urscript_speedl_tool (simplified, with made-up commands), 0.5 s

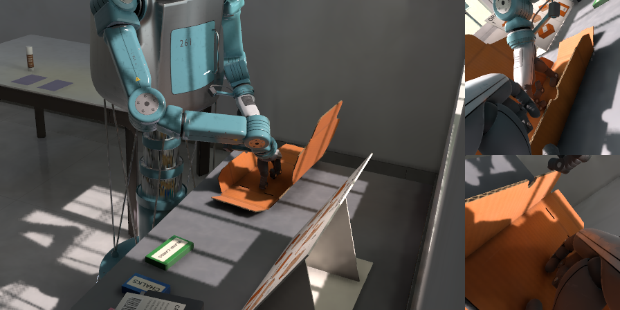R 143 764 1453, 10 99 -4, 45 -1 90, 26, tips 17 19 107, 16 76 107, 6 43 74. L 84 701 1598, 10 98 -19, -38 21 90, 26, tips 17 -19 106, 16 -75 107, 7 -44 74. Base. Camera 763, 2 42 91, 100 -5 0

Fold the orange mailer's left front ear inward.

right: speedl(in_tool([0.000, 0.000, 0.000, 0.00, 0.00, 0.00]), a=5)
right: rq_move(173)
right: set_thumb([0.000, 0.000, 0.000])
right: set_index([0.000, 0.000, 0.000])
right: set_middle([0.000, 0.000, 0.000])
left: speedl(in_tool([-0.087, 0.094, -0.036, -0.37, -0.11, 0.56]), a=5)
left: rq_move(186)
left: set_thumb([0.000, 0.000, 0.000])
left: set_index([0.000, 0.000, 0.000])
left: set_middle([0.000, 0.000, 0.000])
set_base([0.000, 0.000, 0.000])
